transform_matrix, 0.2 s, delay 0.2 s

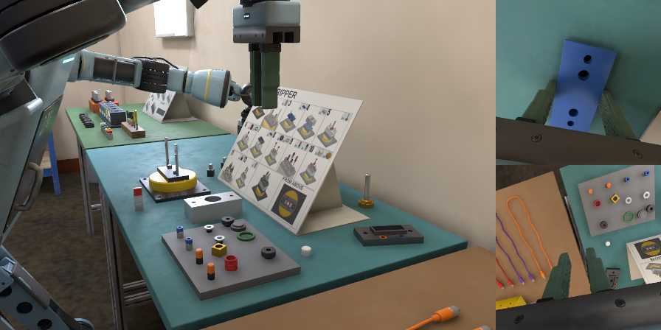R 442 -361 306, 1 1 -100, -12 99 1, 22. L 636 377 15, 0 0 -100, 20 -98 0, 56. Base. Camera 264 -921 381, 26 93 -28, 96 -27 -1
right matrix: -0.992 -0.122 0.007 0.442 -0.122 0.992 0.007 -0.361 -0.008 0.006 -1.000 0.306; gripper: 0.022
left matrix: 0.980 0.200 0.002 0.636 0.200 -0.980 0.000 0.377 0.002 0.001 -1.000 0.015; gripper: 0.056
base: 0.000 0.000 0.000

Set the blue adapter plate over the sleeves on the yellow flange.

left matrix: 0.959 0.282 0.006 0.624 0.282 -0.959 0.000 0.370 0.005 0.002 -1.000 0.057; gripper: 0.046
